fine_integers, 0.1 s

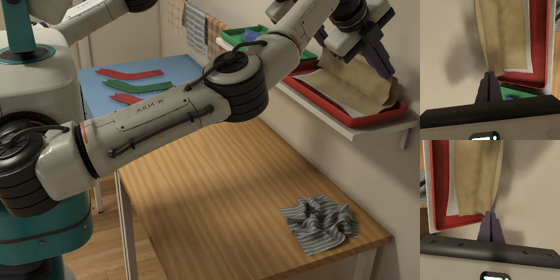R 767 -86 1186, 67 7 -74, 74 2 68, 2. L 760 136 1185, 67 -4 -74, -74 -2 -67, 2. Base. Camera 86 -823 1554, 31 81 -50, 93 -36 0
76664,-8630,118590,17673,18492,7621,216,75998,13583,118481,-18180,17988,-7335,191,0,0,0

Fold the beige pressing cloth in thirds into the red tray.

76670,-8641,118589,17675,18485,7618,452,75991,13596,118491,-18175,17981,-7332,0,0,-2,4
